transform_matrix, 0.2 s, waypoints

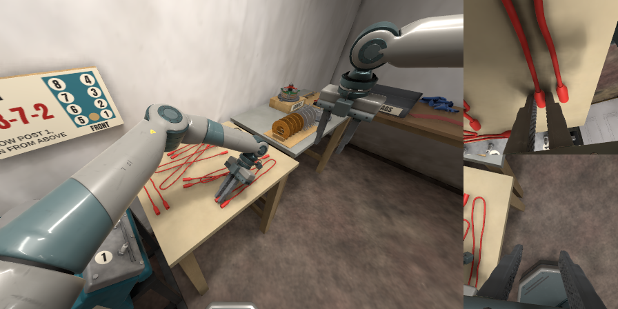R 539 -306 278, 8 -8 -99, -73 -68 0, 56. L 524 47 18, -40 57 -72, -82 -58 0, 14. Base. Head 0 40. Camera 141 -2 574, 76 0 -65, 0 -100 0
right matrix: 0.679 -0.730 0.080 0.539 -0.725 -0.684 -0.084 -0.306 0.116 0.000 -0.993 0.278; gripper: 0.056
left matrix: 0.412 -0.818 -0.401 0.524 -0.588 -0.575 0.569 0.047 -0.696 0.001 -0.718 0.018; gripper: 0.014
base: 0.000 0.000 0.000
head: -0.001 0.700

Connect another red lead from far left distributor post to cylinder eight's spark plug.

right matrix: 0.679 -0.730 0.080 0.539 -0.725 -0.684 -0.084 -0.306 0.116 -0.001 -0.993 0.278
left matrix: 0.429 -0.818 -0.383 0.536 -0.617 -0.575 0.538 0.058 -0.660 0.006 -0.751 0.070; gripper: 0.000
head: 0.000 0.699
